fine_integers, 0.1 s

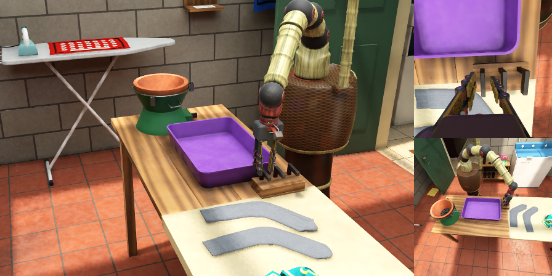R 504 606 97, 0 -7 -100, -100 -7 0, 35. Base. Camera 1139 2062 926, -25 -87 -42, -96 28 1
50436,60580,9689,22563,-21127,793,3536,0,0,0

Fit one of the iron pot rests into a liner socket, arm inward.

50456,60517,8383,22601,-21158,789,36,1,-2,3
